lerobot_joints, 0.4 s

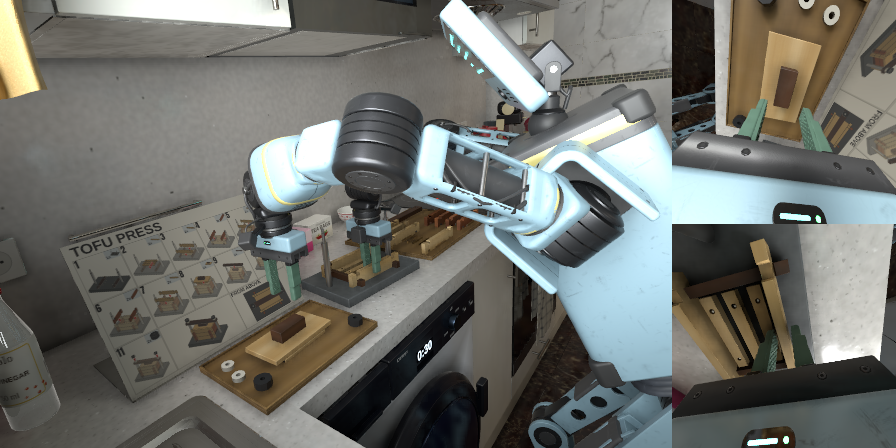R joints 131 0 -107 80 -72 76 3, 492 58 51, 0 1 -100, -95 31 0, 21. L joints -22 138 38 90 122 -73 109, 541 347 118, -1 1 -100, 99 -15 -1, 46. Torso joints 413. Base. Camera 70 908 459, 49 -82 -29, -87 -48 -11
{"right_j1.pos": 130.5, "right_j2.pos": 0.4, "right_j3.pos": -107.0, "right_j4.pos": 79.6, "right_j5.pos": -72.0, "right_j6.pos": 76.3, "right_j7.pos": 3.2, "right_grip.pos": 19, "left_j1.pos": -21.6, "left_j2.pos": 137.6, "left_j3.pos": 38.0, "left_j4.pos": 89.5, "left_j5.pos": 121.5, "left_j6.pos": -73.3, "left_j7.pos": 109.4, "left_grip.pos": 42, "t1.pos": 413.3, "forward.pos": 0.0, "left.pos": 0.0, "turn_left.pos": 0.0}

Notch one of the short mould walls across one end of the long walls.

{"right_j1.pos": 133.5, "right_j2.pos": 1.4, "right_j3.pos": -104.5, "right_j4.pos": 79.8, "right_j5.pos": -69.8, "right_j6.pos": 79.6, "right_j7.pos": 2.7, "right_grip.pos": 19, "left_j1.pos": -21.5, "left_j2.pos": 137.6, "left_j3.pos": 37.9, "left_j4.pos": 89.6, "left_j5.pos": 121.5, "left_j6.pos": -73.2, "left_j7.pos": 109.5, "left_grip.pos": 42, "t1.pos": 413.4, "forward.pos": -0.1, "left.pos": 0.0, "turn_left.pos": 0.0}
